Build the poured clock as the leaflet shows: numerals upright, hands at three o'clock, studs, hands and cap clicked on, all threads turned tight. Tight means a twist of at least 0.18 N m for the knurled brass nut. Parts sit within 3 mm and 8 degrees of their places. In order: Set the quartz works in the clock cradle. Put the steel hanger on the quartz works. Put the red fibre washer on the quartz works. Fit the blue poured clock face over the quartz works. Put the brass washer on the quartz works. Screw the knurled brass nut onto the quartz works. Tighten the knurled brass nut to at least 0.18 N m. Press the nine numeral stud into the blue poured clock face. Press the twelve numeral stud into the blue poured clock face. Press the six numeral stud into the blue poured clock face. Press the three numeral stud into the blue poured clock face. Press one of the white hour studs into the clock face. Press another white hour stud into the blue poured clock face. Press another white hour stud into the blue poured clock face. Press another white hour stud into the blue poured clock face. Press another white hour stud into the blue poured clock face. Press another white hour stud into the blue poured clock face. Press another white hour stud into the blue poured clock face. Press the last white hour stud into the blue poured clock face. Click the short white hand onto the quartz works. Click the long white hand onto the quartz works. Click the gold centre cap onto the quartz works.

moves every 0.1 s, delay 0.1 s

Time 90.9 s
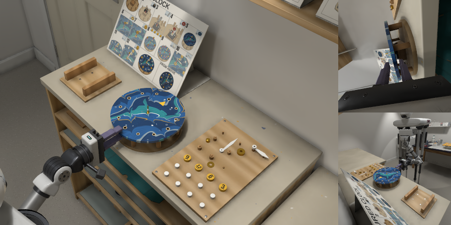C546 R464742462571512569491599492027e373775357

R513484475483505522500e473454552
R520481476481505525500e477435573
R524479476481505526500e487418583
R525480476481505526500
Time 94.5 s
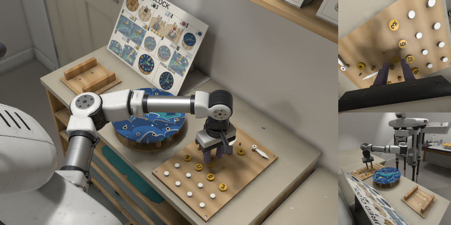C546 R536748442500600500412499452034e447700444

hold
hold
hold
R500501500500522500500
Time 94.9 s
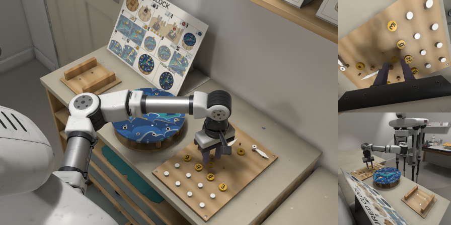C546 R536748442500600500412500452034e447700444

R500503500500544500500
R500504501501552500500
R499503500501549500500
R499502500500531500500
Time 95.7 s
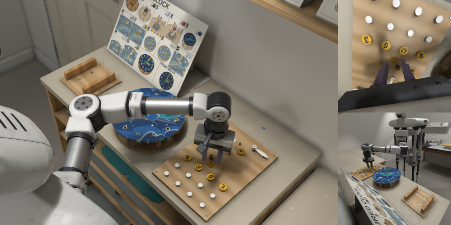C546 R536750442500600500404500529034e447702444

hold
hold
R499500500
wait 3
R500501500
R500504500
R501506500
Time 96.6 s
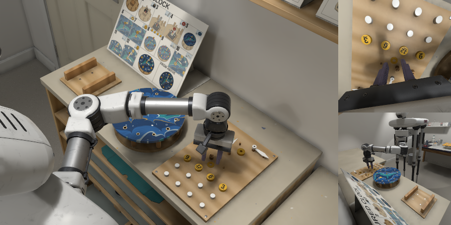C546 R536750442500600500404500529034e446702444

R501506500
R501505500
R500506500
R500506500
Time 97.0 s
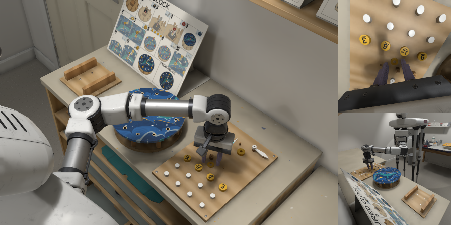C546 R536752442500600500404500529034e447703444

R500506500
R500506500
R500506500
R500505500
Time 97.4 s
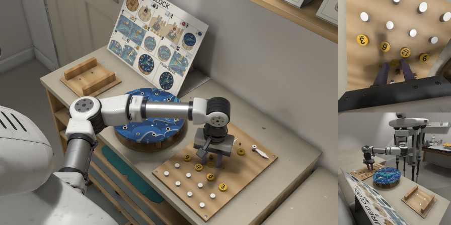C546 R536755442500600500404500529034e447704444

R500500500
hold
hold
hold
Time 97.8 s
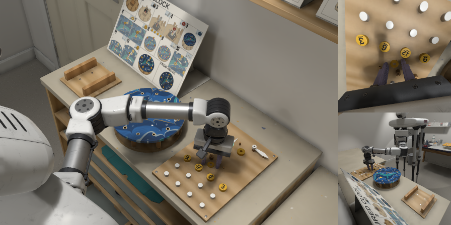C546 R536755442500600500404500529034e447704444

hold
hold
R500500500500500500477
hold
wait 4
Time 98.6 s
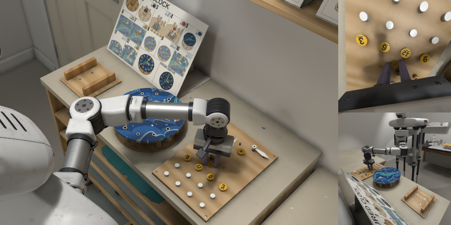C546 R536755442500600500404500529022e446704444

hold
R500492500
R499483501
R487477510
R473477522
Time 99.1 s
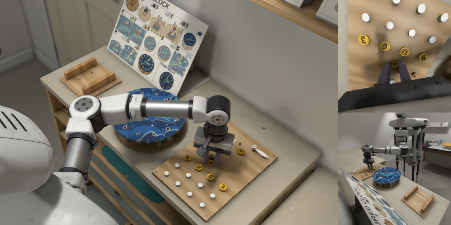C546 R535750443500600500404500529022e445701444

R461479532
R455481537
R452482540
R452482540e464482491
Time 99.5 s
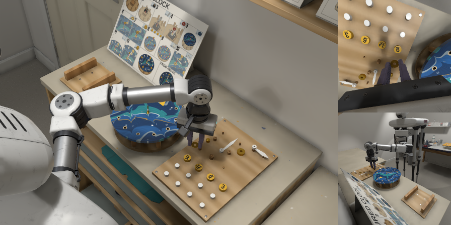C546 R518742457500600500404500529022e429697442

R452483540e468481490
R452483540
R454485539
R456488536e480489491
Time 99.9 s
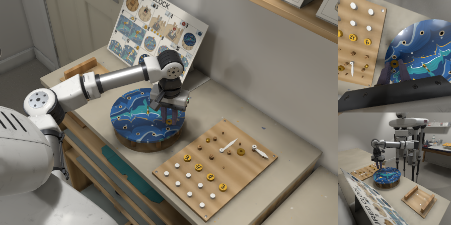C546 R496733476500600500404500529022e416692438

R466493528e486485492
R477498519e491488494
R489500510
hold
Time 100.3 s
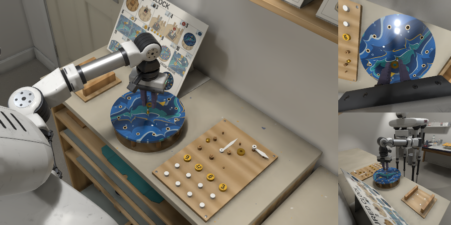C546 R485732485500600500404500529021e411688435

R500500500
hold
hold
R501501499
R501503498
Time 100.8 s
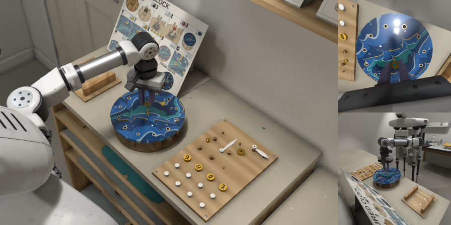C546 R485732485500600500404500529020e411688435

R501505498
R500505499
R500505500
R500506500
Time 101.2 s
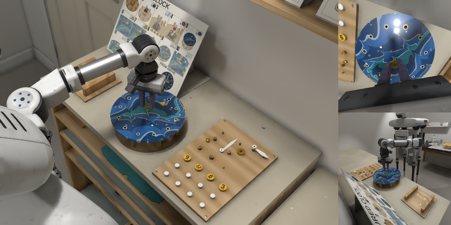C546 R485734484500600500404500529020e411688435

R500506500
R499506500
R499506500
R500506500
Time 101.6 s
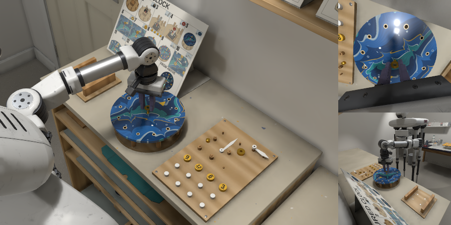C546 R485737484500600500404500529020e410690436

R500506500
R500506500
R500506500
R500506500
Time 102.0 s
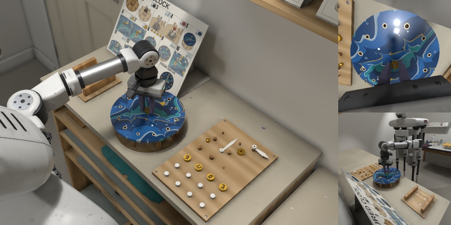C546 R485739484500600500404500529020e410691436

R500505500
R500505500
R500506500
R500506500
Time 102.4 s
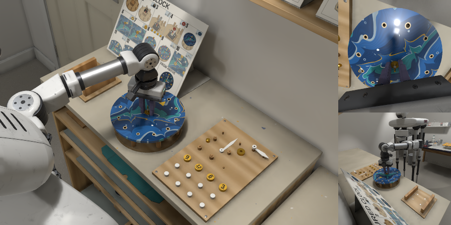C546 R485742484500600500404500529020e410692436

R500505500
R500500500
hold
hold
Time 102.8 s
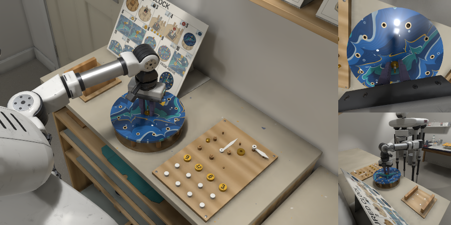C546 R485742484500600500404500529020e410692436

hold
hold
hold
R500500500500500500513
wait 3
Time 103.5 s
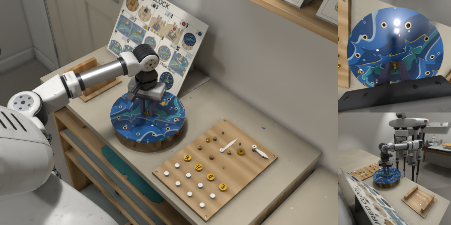C546 R485742484500600500404500529034e410692436

hold
hold
R500497500
R500488500
R501477500500498500503
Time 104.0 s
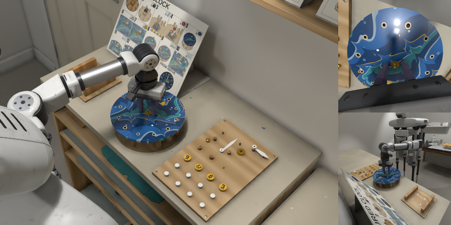C546 R485740484500600500404500529033e410691436

R505462498500494500500
R514458495500489500500
R534475487500486500500
R552498480499484500500
